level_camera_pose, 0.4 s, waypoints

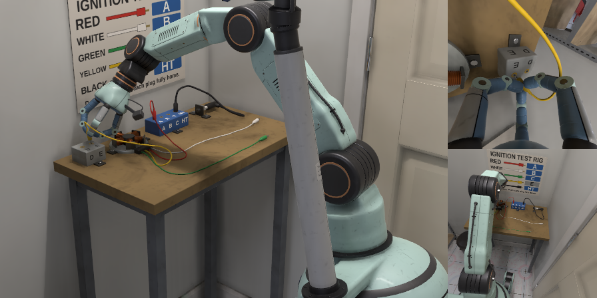R -340 616 1507, -55 78 -31, -68 -63 -38, 5, tips 0 -7 129, 11 4 133, -11 4 134. Base. Camera 1480, 0 40 92, 100 -1 0
R415654627445578469432437462005t500500500i500500500m500500500 B500500500

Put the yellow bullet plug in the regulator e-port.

R416655627451582471428443460000t500501500i490496493m510496493
